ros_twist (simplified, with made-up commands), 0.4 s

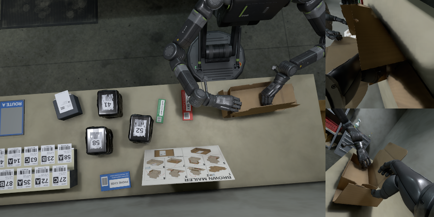R 533 -148 142, 10 52 -85, 15 84 53, 59, tips 16 8 124, 21 82 125, 4 83 125, -12 83 122, -28 85 109. L 536 102 26, 76 20 -62, -23 97 4, 0, tips 16 -42 123, 20 -55 126, 6 -52 124, -12 -49 120, -27 -51 108. Base. Camera 722 -518 1339, -15 1 -99, 7 100 0

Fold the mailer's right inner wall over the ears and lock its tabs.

right_twist: {linear: {x: -0.010, y: -0.203, z: -0.019}, angular: {x: 0.17, y: -0.02, z: 0.09}}
right_gripper: {position: 0.043}
right_thumb: {thumb_x: -0.002, thumb_y: 0.018, thumb_z: -0.001}
right_index: {index_x: 0.000, index_y: -0.009, index_z: -0.001}
right_middle: {middle_x: 0.000, middle_y: -0.004, middle_z: -0.001}
right_ring: {ring_x: 0.000, ring_y: -0.002, ring_z: 0.000}
right_little: {little_x: 0.000, little_y: -0.005, little_z: 0.000}
left_twist: {linear: {x: 0.000, y: 0.000, z: 0.000}, angular: {x: 0.00, y: 0.00, z: 0.00}}
left_gripper: {position: 0.000}
left_thumb: {thumb_x: 0.000, thumb_y: 0.000, thumb_z: 0.000}
left_index: {index_x: 0.000, index_y: 0.000, index_z: 0.000}
left_middle: {middle_x: 0.000, middle_y: 0.000, middle_z: 0.000}
left_ring: {ring_x: 0.000, ring_y: 0.000, ring_z: 0.000}
left_little: {little_x: 0.000, little_y: 0.000, little_z: 0.000}
cmd_vel: {linear: {x: 0.000, y: 0.000}, angular: {z: 0.000}}
